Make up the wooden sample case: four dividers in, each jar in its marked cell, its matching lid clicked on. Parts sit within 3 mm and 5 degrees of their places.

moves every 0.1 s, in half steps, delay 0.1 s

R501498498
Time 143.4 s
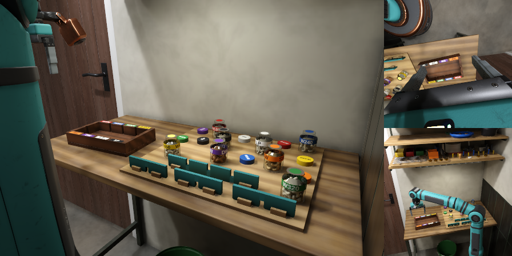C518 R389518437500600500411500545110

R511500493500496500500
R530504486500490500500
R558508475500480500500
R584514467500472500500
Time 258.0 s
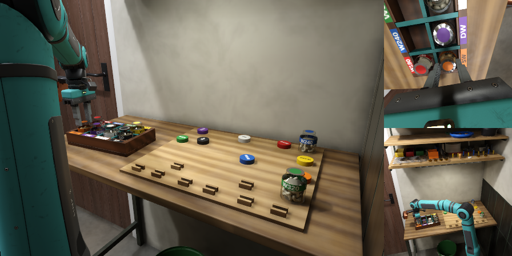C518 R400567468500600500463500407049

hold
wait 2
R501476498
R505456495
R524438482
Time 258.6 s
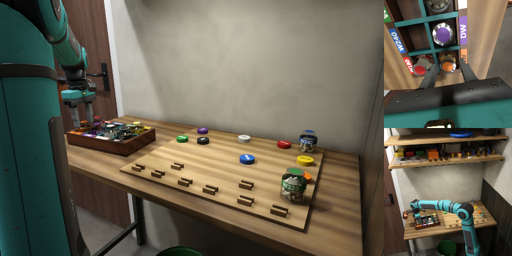C518 R400567468500600500463500407052

R548436468
R576448450
R596470437
R606486430
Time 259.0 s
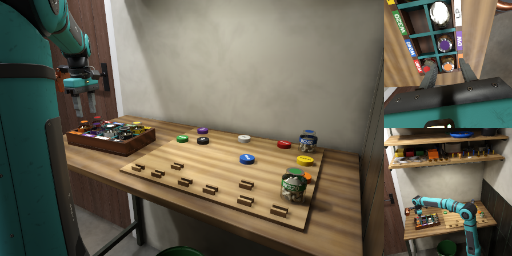C518 R408556463500600500463500407052

R608494428
R608496428
R608498428
R610498427
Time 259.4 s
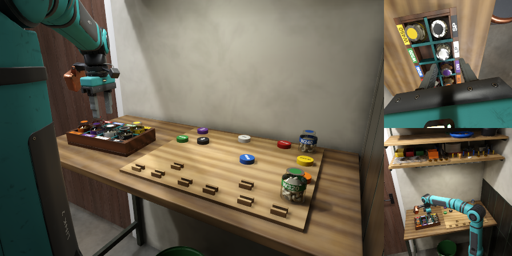C518 R428555450499600500463500407052

R610498427
R610498427
R608498430
R608498430
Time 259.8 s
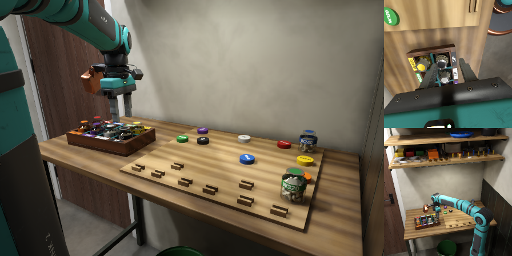C518 R448555437499600500463500407052

R608498430
R610498427
R610498427
R610498427
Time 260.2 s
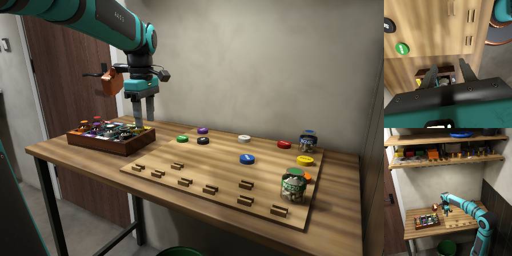C518 R468555424499600500463500407052

R608498430
R608498430
R608498430
R608498430
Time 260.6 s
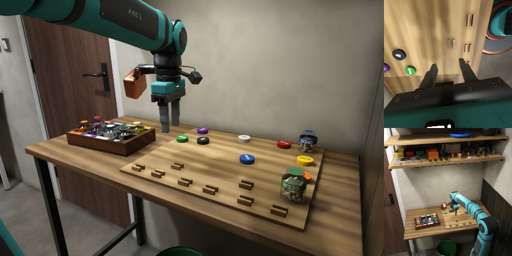C518 R488555411499600500463500407052

R610498429
R610498429
R610498427
R608498428
